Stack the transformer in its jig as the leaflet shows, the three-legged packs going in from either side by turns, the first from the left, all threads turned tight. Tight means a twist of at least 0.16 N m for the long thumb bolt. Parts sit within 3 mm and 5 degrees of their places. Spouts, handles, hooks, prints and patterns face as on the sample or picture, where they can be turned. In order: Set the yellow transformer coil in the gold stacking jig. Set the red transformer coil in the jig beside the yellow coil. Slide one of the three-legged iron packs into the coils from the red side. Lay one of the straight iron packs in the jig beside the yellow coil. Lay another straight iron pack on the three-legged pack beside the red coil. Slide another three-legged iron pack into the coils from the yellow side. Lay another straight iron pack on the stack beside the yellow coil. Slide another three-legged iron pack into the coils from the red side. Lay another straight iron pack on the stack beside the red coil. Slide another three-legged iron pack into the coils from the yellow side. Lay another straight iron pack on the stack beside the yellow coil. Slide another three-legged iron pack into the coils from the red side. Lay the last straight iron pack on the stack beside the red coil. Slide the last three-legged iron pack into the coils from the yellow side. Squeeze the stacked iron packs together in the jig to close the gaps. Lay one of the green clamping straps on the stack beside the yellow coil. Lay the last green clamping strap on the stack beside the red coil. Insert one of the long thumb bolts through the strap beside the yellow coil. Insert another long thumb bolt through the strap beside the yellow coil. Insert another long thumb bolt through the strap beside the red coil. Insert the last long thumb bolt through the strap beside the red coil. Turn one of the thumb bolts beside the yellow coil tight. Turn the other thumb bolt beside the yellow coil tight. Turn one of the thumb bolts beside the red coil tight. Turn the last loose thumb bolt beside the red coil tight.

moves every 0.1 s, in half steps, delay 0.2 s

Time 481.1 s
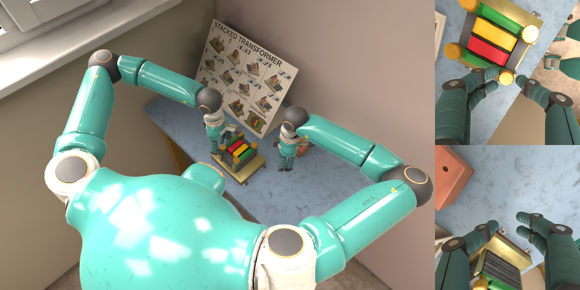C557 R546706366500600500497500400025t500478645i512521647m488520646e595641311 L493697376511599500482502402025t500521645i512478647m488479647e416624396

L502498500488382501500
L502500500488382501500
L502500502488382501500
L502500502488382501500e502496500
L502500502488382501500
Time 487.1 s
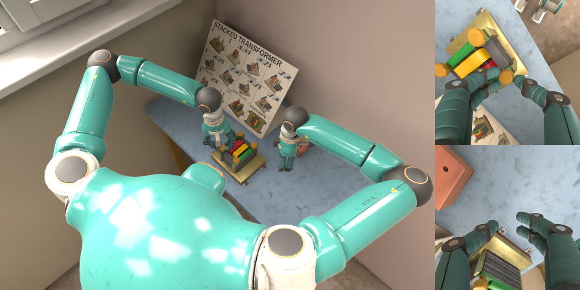C557 R546706366500600500497500400025t500478645i512521647m488520646e595641310 L493697376511599500404510472020t500519645i512481647m488482647e416623395

L502502498486382501500e502500502
L502500498488382501500
L502500498488382501500
L504498498488382499500
L504500500488382501500e502496500
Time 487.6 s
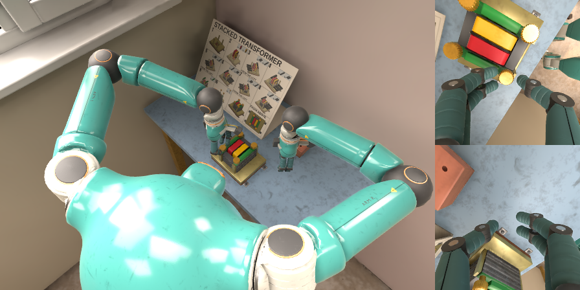C557 R546706366500600500497500400025t500478645i512521647m488520646e595641311 L493697376511599499482501402027t500523645i512478647m488479647e417623395

L502500502488382501500
L502500502488382501500
L502500502486382501500
L502500502486382501500e502498500
L500500502488382501500
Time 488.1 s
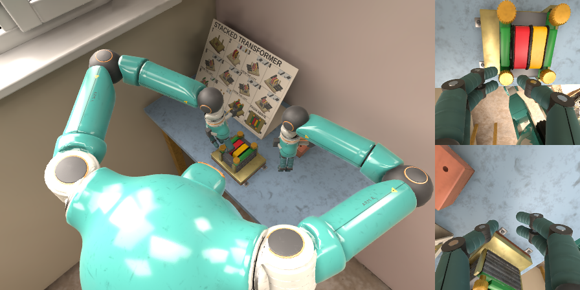C557 R546706366500600500497500400025t500478645i512521647m488520646e595641311 L494697376511599499580491441027t500523645i512478647m488479647e417624395

L500500502488382501500
L500500502488382501500
L500500504488382501500e500496498
L500500504488382501500
L498500502488382501500
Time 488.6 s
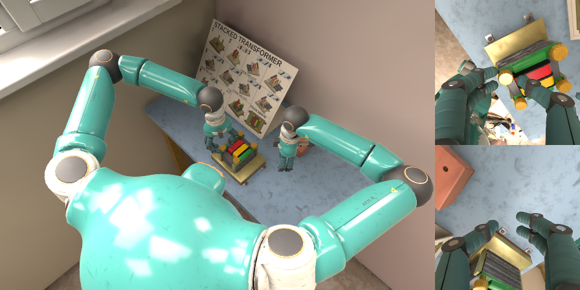C557 R546706366500600500497500400025t500478645i512521647m488520646e595641311 L494697377511599499593490536027t500523645i512478647m488479647e417624396

L498502500486382501500
L498500502486382501500e498496500
L496500502488382501500
L496500500488382501500
L498500498486382501500i500502499m500501499
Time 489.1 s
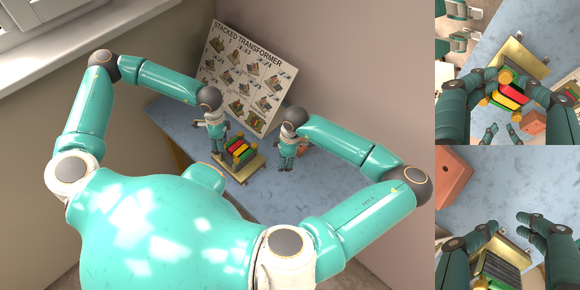C557 R546706366500600500497500400025t500478645i512521647m488520646e595641310 L493697377511599499508500600027t500523645i512478647m488479647e416623395

L498500498486382501500t500497499i500504499m500504499
L498500498488392501500t500497500i500504500m500504500e502496500
L498502500494434502500t500496500i500505500m500504500
L500502500i500504500m500504500
L500500500500502500500t500496500i500501500m500502500
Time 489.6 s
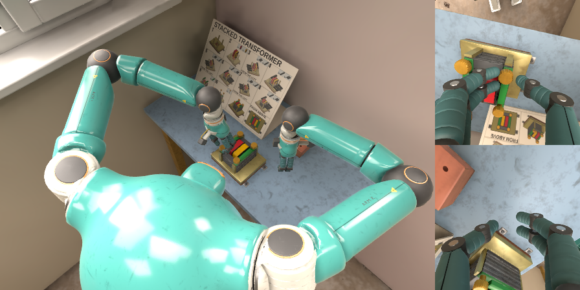C557 R546706366500600500497500400025t500478645i512521647m488520646e595641311 L493697377511599499417510556021t500520645i512482647m488482646e416623395

L500502500502514500500t500496500i500499500m500499500
L500502502506552500500t500496500i500499500m500499500
L502500502510594499500t500501500i500501500m500501500
L502500500512614499500t500496499i500507498m500505499
L502500500512618499500t500491496i500511496m500509497
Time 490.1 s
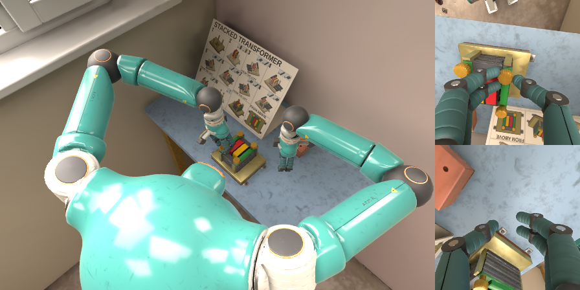C557 R546706366500600500497500400025t500478645i512521647m488520646e595641311 L493697377511599500443507582017t500516645i512481647m488483646e416623396

L502500500512620499500t500486494i500513495m500511496e504496498
L502500500512620499500i500511496
L502500500514618499500t500487494m500510496
L502500500514618499500i500511497
L500500500512618499500t500488495i500510497m500509497
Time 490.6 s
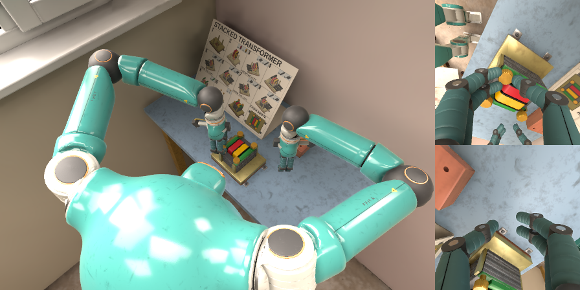C557 R546706366500600500497500400025t500478645i512521647m488520646e595641310 L494697377511599499549495587013t500515645i512484646m488486646e417624395

L500500500512618499500t500487495i500510497m500509497e502494500
L500500500514618499500t500487494
L500500500514618499500
L500500500512620497500t500486494
L500500500512620497500
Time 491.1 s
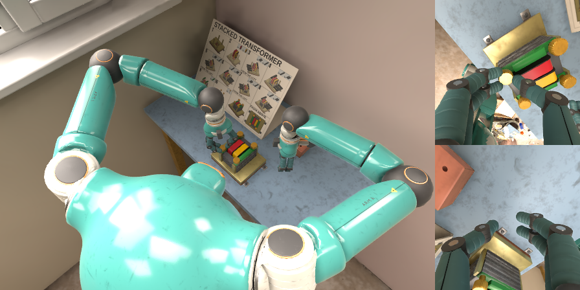C557 R546706366500600500497500400025t500478645i512521647m488520646e595641311 L494697376510599499599490494012t500515645i512485646m488486645e417623395

L500500500514618499500e500496500
L500500500514618499500
L498500500512618499500
L498500500512618497500
L498500500512618497500e496494500
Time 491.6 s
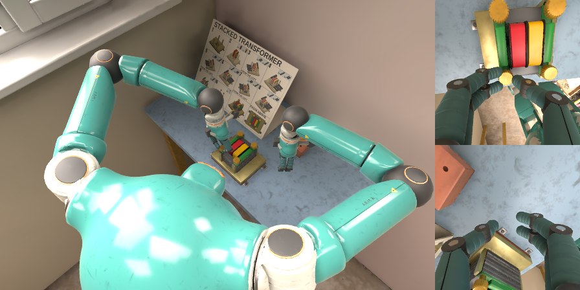C557 R546706366500600500497500400025t500478645i512521647m488520646e595641311 L494697376510599499538495407013t500515645i512484646m488486645e417624395

L498500502512620499500
L498500502512620499500
L498500502512618499500
L498500502512618497500
L500502502512618497500e498496498
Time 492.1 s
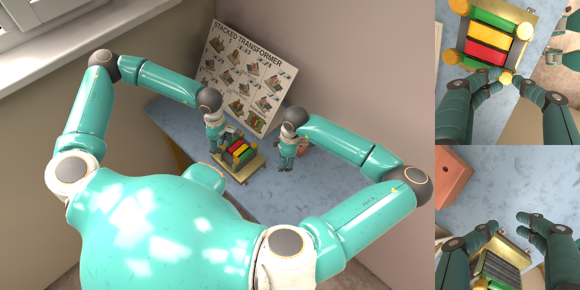C557 R546706366500600500497500400025t500478645i512521647m488520646e595641311 L493697376511599499434506426012t500515645i512484647m488486646e416623396

L500502504514618499500
L500500502512610499500
L500500502506570498500
L500500502502526500500t500490496i500509497m500508498
L500500500t500492497i500508497m500506498
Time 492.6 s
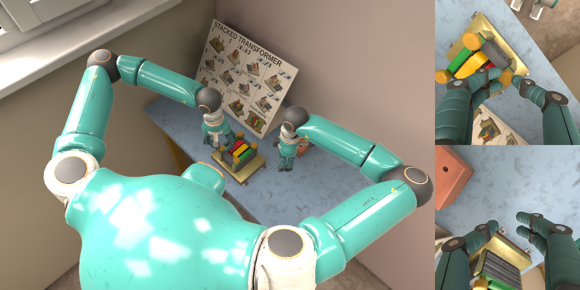C557 R546706366500600500497500400025t500478645i512521647m488520646e595641310 L493697376511599499401511512012t500514644i512484647m488485646e416623395

Lm500507498
Lt500494498i500506498m500505498
L500502500500496500500t500498499i500502499m500502499
L500502500500494500500t500501500i500499500m500499500
L500500500500492500500t500502500i500498500m500498500
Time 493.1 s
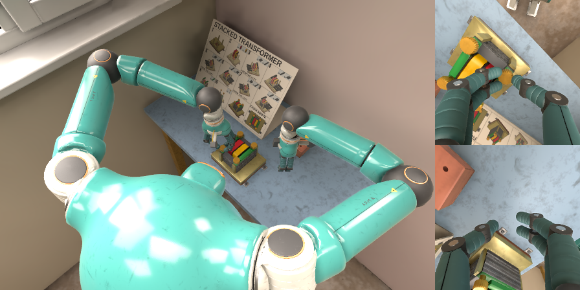C557 R546706366500600500497500400025t500478645i512521647m488520646e595640310 L493697376511599499401511513013t500515645i512484647m488485646e416623395

L500498500498484500500t500503500i500497500m500497500
L500498498494446500500t500504500i500496500m500496500
L500500498490406499500t500505500i500495500m500495500
L500500498488386501500i500497500e502494500
L502500498488382501500t500503501i500499500m500498500
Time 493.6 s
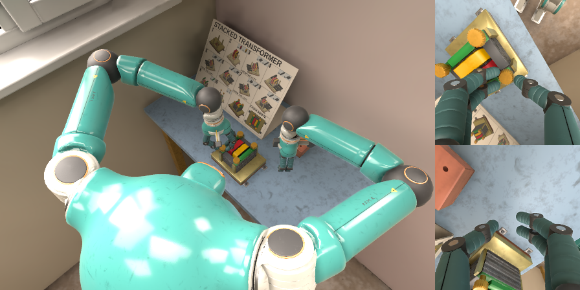C557 R546706366500600500497500400025t500478645i512521647m488520646e595641310 L493697376511599499402511483021t500519645i512480647m488481646e416623395

L502498498488382501500
L502498498486382501500
L502500498486382501500
L504500498488382501500e504496500
L504500500488382501500
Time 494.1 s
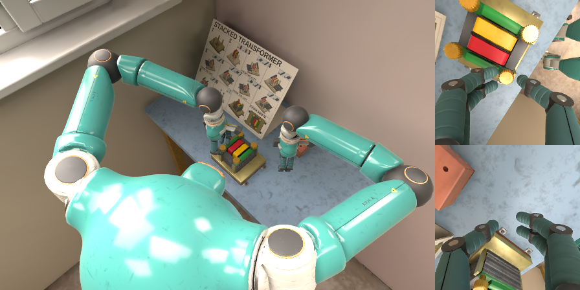C557 R546706366500600500497500400025t500478645i512521647m488520646e595641311 L493697376511599499482501402027t500522646i512478647m488478647e416623395

L502500500488382501500
L502500502488382501500
L502500502488382501500e502496498
L502500502488382501500
L502500502488382501500
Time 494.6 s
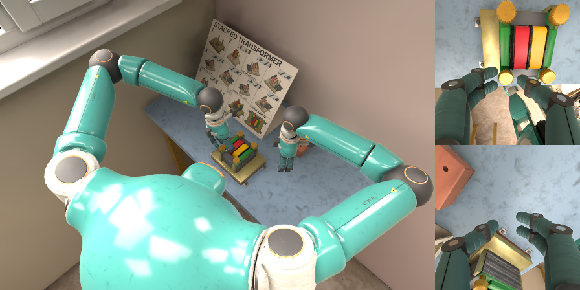C557 R546706366501600500497500400025t500478645i512521647m488520646e595641310 L494697376511599499580491441027t500522646i512478647m488478647e417623395

L500502502486382501500
L500500504486382501500e500496502
L498500504488382501500
L498500502488382501500
L500498502488382501500
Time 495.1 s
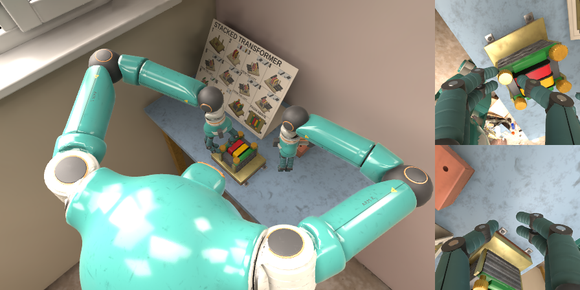C557 R546706366500600500497500400025t500478645i512521647m488520646e595641311 L494697377511599499588491547027t500522646i512478647m488478647e417623396

L498500502488382501500e500496498
L498500502488382501500
L498500500488382501500
L496502500486382501500
L498500500486384501500t500499500i500501500e498496500
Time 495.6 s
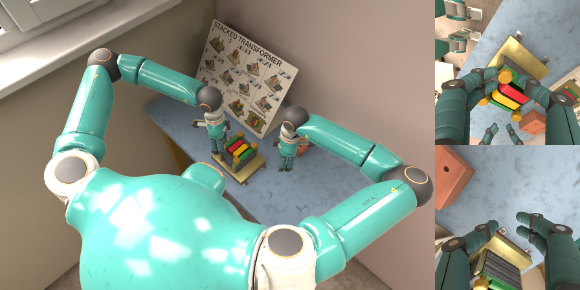C557 R546706366500600500497500400025t500478645i512521647m488520646e595641311 L493697377511599500497501600027t500522646i512478647m488478647e416623395

L498500498488382501500i500502500m500501500
L498500498488390501500t500495500i500505500m500504500
L498502498492434502500t500494500i500506500m500505500
L500502500498480500500i500506500m500505500
L500502500500502500500t500494500i500506500m500505500
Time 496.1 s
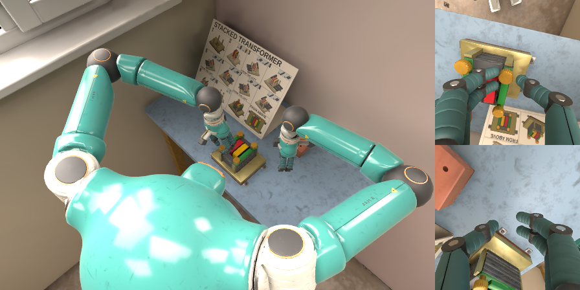C557 R546706366500600500497500400025t500478645i512521647m488520646e595641311 L493697377511599499419510558022t500520646i512481647m488480647e416622395

L500502500502514500500t500497500i500500499m500505500
L500500502506552500500t500497499i500503499m500502500
L502502502510594499500t500492496i500508497m500505498
L502502502512614499500t500487494i500513496m500509496e502498500
L502500502512618499500t500489495i500511496m500507496
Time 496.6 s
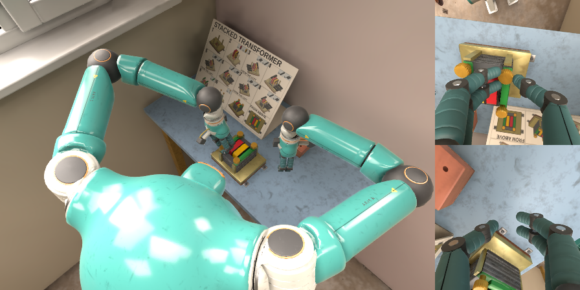C557 R546706366500600500497500400025t500478645i512521647m488520646e595641311 L493697377511599499444507582015t500516646i512483647m488484647e416623395

L502500500512618499500m500507497
L502500500514620499500t500488495i500511496m500508497
L502500500514620499500t500490496i500509497m500506498e504496498
L502500500512618499500
L502500500512618499500t500489495m500507498
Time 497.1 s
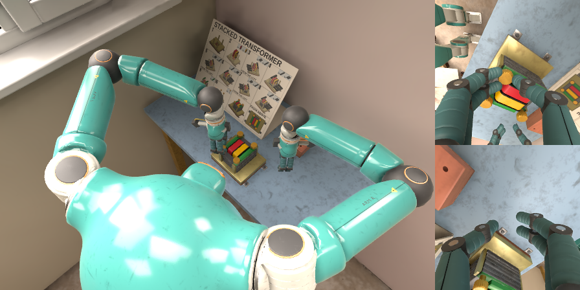C557 R546706366500600500497500400025t500478645i512521647m488520646e595641311 L494697377511599499539496592013t500515645i512485646m488485646e417623395

L502500498512618497500t500487495i500510497m500508498
L500500498514618497500t500486494i500511496m500509497e500496500
L500500498514618499500t500485494i500512496m500510497
L500500498512618499500t500490495i500508497m500506498
L500500498512620499500t500488495i500509497m500506498
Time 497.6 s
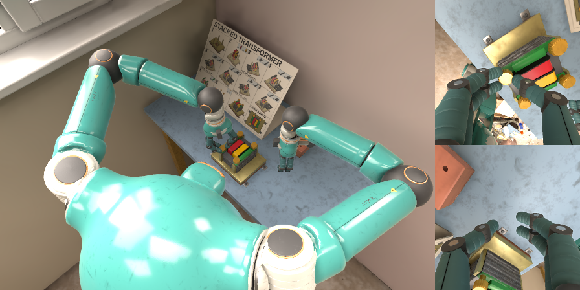C557 R546706366500600500497500400025t500478645i512521647m488520646e595641311 L494697376511599500599489494012t500515645i512485646m488486646e417623395

L498500500512620497500t500490496i500509497m500505498e498496500
L498500498512618497500
L498500500514618499500
L498502500514618499500m500505499
L498502500512618499500
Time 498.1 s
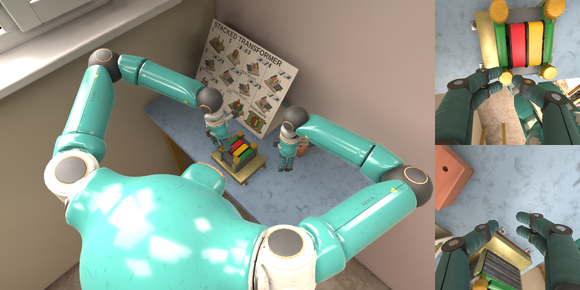C557 R546706366500600500497500400025t500478645i512521647m488520646e595641311 L494697376511599499538495407013t500515645i512485647m488486645e417623395

L498502500512618499500t500488495i500510496m500506498e498496500
L498502502512618499500t500490496i500509497m500506498
L498502502512620499500t500489495i500510496m500507498
L498502502512620499500t500488495
L498502504512618499500
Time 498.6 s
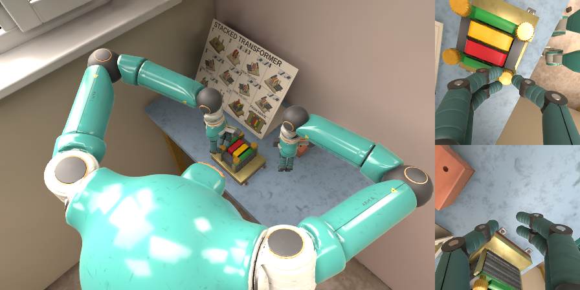C557 R546706366500600500497500400025t500478645i512521647m488520646e595641311 L493697376511599499434507426012t500514645i512485647m488485646e416623395

L500502504512618499500t500492497i500508497m500506498e498496500
L500502504512610499500t500496499i500505498m500503499
L500502502508570498500
hold
hold
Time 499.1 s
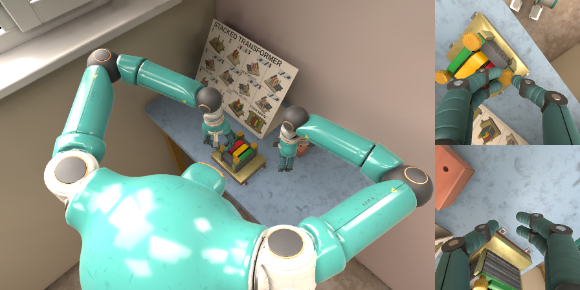C557 R546706366500600500497500400025t500478645i512521647m488520646e595641310 L493697376511599499401511513013t500515645i512484647m488484646e416623395

hold
L500502500500496500500t500498499i500503499m500502499
L500502500500492500500t500499500i500500501m500501500
L500500500500492500500t500502500i500498500m500498500
L500498500498484500500t500503500i500497500m500497500
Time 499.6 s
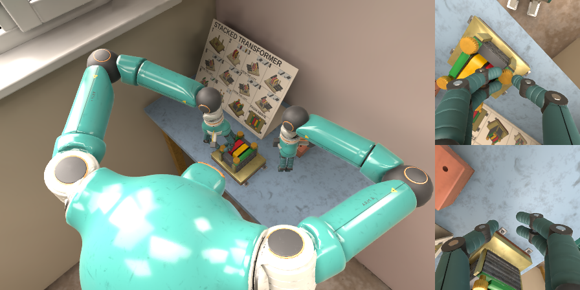C557 R546706366500600500497500400025t500478645i512521647m488520646e595641310 L493697376511599499401511512014t500515645i512483647m488484646e416623395

L500498500494446500500t500504500i500496500m500496500
L500500498490406501500t500506500i500495500m500495500
L502500496488388501500i500497499m500497500e504496500
L502500496488384501500
L502500498488384501500t500502500
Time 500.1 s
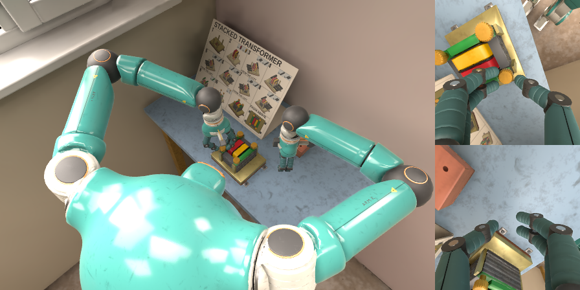C557 R546706366500600500497500400025t500478645i512521647m488520646e595641311 L493697376511599499412509453025t500521645i512478647m488479647e416623395

L502500498488384501500
L502500500488384501500e502496498
L502500500488384501500
L504498500488384501500
L504500500488384501500
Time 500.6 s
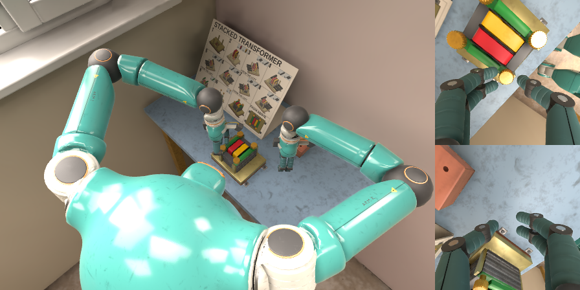C557 R546706366501600500497500400025t500478645i512521647m488520646e595641310 L493697376511599500491501400027t500523645i512478646m488479647e417623395

L502500500488384501500e502496500
L502500502488384501500
L502500502488384501500
L502500502488384501500
L500500504488384501500
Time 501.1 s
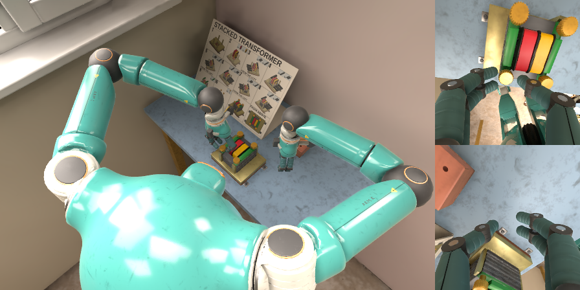C557 R546706366500600500497500400025t500478645i512521647m488520646e595641310 L494696376511599499584491446027t500523645i512478646m488479647e417622395

L500500504488384501500e498494500
L498500502488384501500
L500500502488384501500
L498500502488384501500
L498500502488386501500
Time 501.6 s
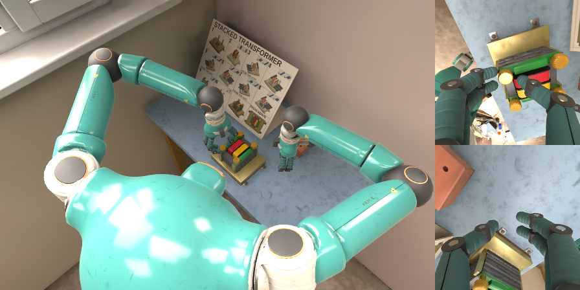C557 R546706366500600500497500400025t500478645i512521647m488520646e595641310 L494696377511599499586491551027t500523645i512478646m488479647e417622395

L498500502488384501500e500494500
L498502500488384501500
L498500500488384501500
L496500500488384501500t500499500i500502500m500501500
L496500498488384501500t500497499m500503499e498496500
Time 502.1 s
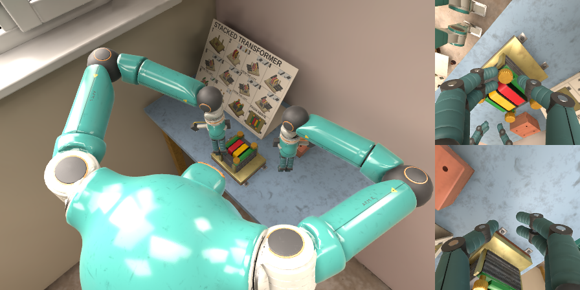C557 R546706366500600500497500400025t500478645i512521647m488520646e595641311 L493697377511599499495501600027t500523645i512478646m488479647e416622395

L498500498488392501500t500497500m500503500
L500502500492434502500t500496500i500504500m500505500
L500504500498480500500t500497501
L500502500500502500500t500496500i500504500m500504500
L498500500500514500500t500496500i500504500m500505500
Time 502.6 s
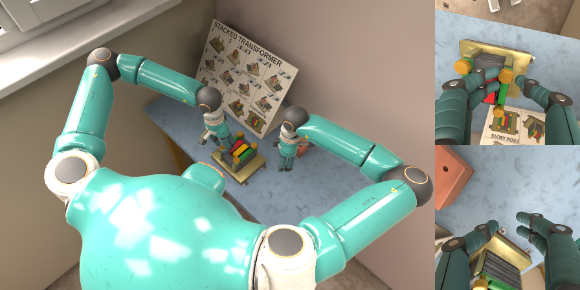C557 R546706366500600500497500400025t500478645i512521647m488520646e595641311 L493697377511599500423509563019t500519645i512482646m488483646e416622395

L500500500504550500500t500495500i500499500m500505500
L502502502510586499500t500496500m500499500
L502502502512604499500t500498499i500503499m500502499e502496498
L502500500512608499500t500493496i500509497m500507497
L502500500512610499500t500488494i500513496m500512495
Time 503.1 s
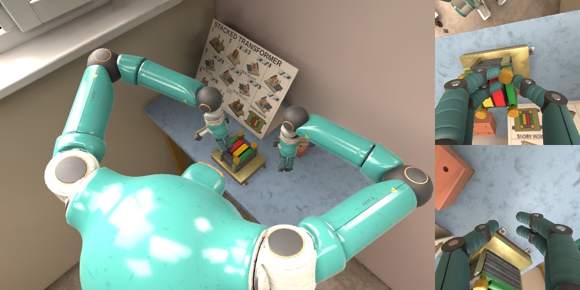C557 R546706366500600500497500400025t500478645i512521647m488520646e595641311 L493697377511599499468504595015t500515646i512482646m488484647e416622395

L500502500512610499500t500490496i500510497m500510497
L500500500512608499500t500495498i500505499m500505499
L502502500512608499500t500497499i500502500m500502500
L502502500512608499500e506496500
L500502500512608499500i500503499
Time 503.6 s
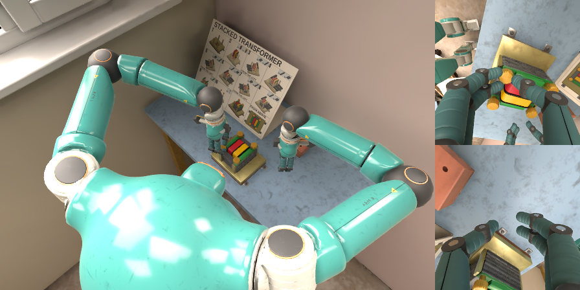C557 R546706366500600500497500400025t500478645i512521647m488520646e595641310 L494697377511599499564493577011t500514645i512484646m488487646e417623395

L500502500512608499500
L500502500512608499500
L500502500512610499500
L502502500512610499500e502496500
L502502500512608497500i500504499
